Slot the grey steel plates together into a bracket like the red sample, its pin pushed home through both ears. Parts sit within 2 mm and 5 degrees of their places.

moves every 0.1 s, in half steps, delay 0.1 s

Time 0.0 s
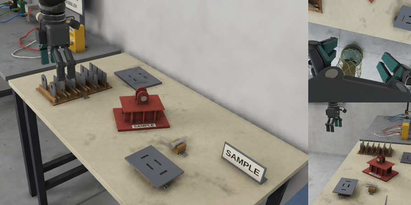C531 R442602461500600500558500419112e402469377

hold
B503500504
B511500515
B521501530
R503504508 B531501544
R501504509 B539502555
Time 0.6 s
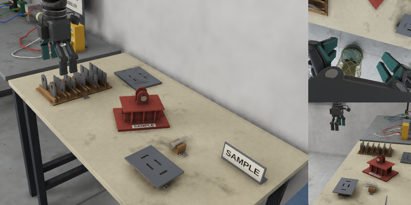C531 R441602476500600501565501424112e408469389

B545503565
R497500502 B550503570
B551503570
B550503570
B547503565
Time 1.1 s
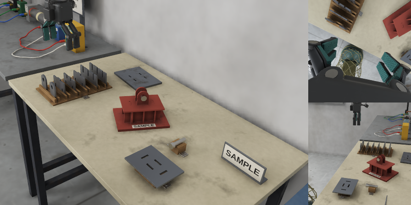C531 R429603524500600500582500443112e419469431

B541502557
B533502545
B523501532
R499496496 B512501516
R503496493
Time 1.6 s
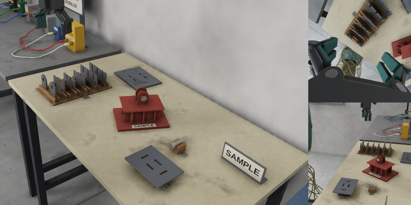C531 R416603550500600500590500455112e420469456

hold
hold
hold
hold
hold
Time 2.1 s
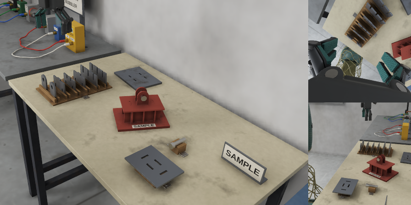C531 R417602549500600500590500455112e421469456

hold
hold
hold
R502494503500496500460
R507490507500490500460
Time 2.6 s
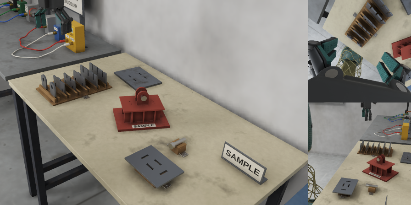C531 R417601549500600500590500457106e421469456

R516500515500482500460
R522516524500472500460
R526530528500466500460
R530536530500464500470
R531540529500464500500
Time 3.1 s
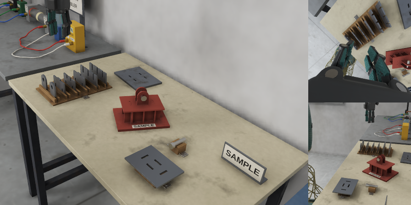C531 R423606555500600500598500481025e432474462

R530542528500464500500
R528544529500464500500
R528544532502464499500
R528544532502464499500
R528546529500464500500
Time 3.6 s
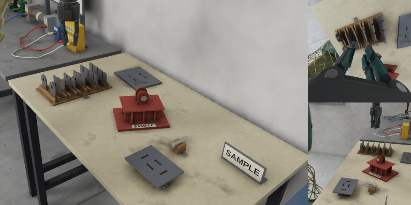C531 R432620564500600500598500518026e444485471

R528548529500464500500
R528548529500464500500
R528548529502464499500
R528550529502464499500e544552527
R526550526500466500500e543552525
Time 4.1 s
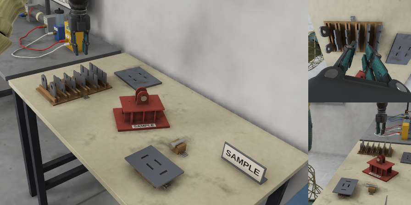C531 R439633572500600499586500550026e456498480

R525548524501470502500
R520542520503476500500
R513536515502482499500
R507526507502490499500
R504518505500496500500
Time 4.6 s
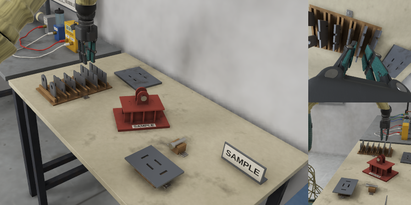C531 R444643576500600500577500564026e462508485

R501508502500498500500
hold
hold
hold
R500500500
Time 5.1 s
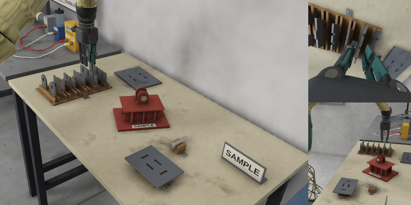C531 R444643576500600500576500565026e462509486

hold
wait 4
R500510500
R502524499
R502540499
R502548499
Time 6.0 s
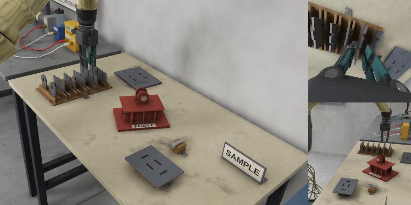C531 R444648576500600500576500565026e462511488

R499548498
R497542500
R499530498
R500518500
hold
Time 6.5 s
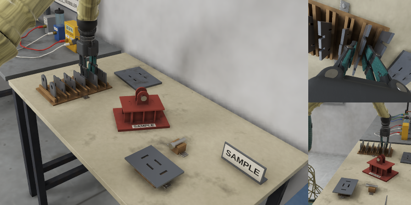C531 R444658576500600500576500565026e462517492

R499502498
R499500498502500499474
hold
hold
hold
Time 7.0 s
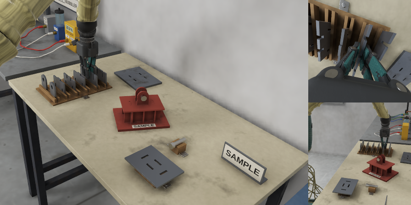C531 R444658576500600500576500565006e461516492

hold
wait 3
R498486501
R498468501e508488487
R500438500
R506414501
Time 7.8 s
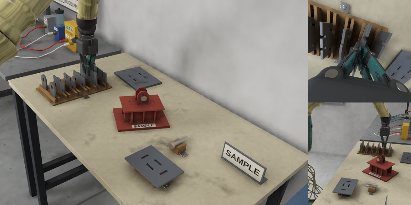C531 R444650576500600501576499565006e462513489

R523410511498502501500
R544420523
R569444534500502500500
R585466539500504500500
R594484541500504500500
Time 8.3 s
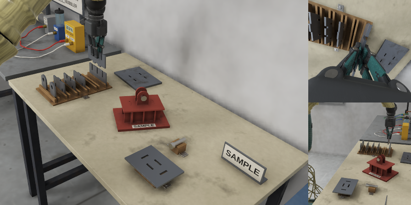C531 R458635583500600500578501563006e468511483

R595492542502504499500
R596496544502504499500e533548511
R593498543502504499500e529552516
R593502543e524554520
R593506543500504497500e519558523
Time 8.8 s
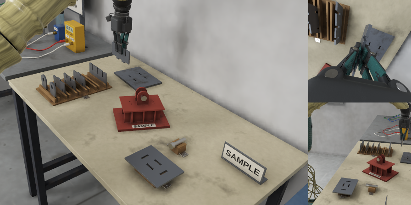C531 R487634595499600500580501560006e476524486

R589518541
R583534539502504499500
R565550532
R546558523502502499500
R524556512
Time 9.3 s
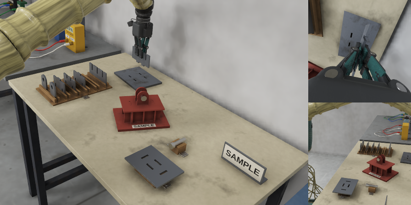C531 R505646604499600500581501558006e479543494

R509546506
R500532503
R497518500
hold
R499500498
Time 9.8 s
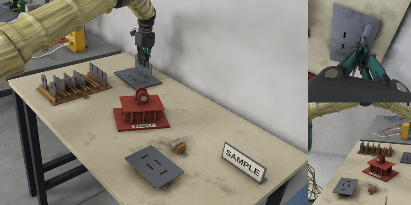C531 R506653604500600500581500558006e479549496

hold
hold
hold
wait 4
R499506498
R499516496
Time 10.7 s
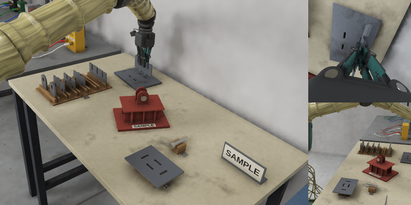C531 R506655604500600500581500558006e479549496

R499518496
R500512497
R499508498
R497506500
R498506501
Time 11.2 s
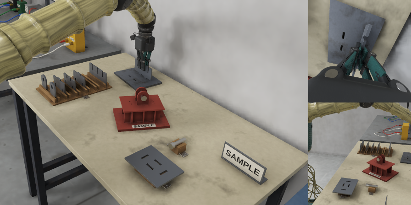C531 R506659603500600500581500558006e480551497

R500506500
R499502498
hold
R497500500
hold
R498502501500500500514
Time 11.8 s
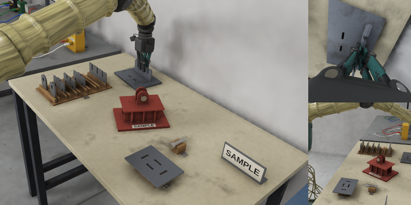C531 R506659603500600500581500558006e480552497

hold
hold
hold
hold
hold
R499484498
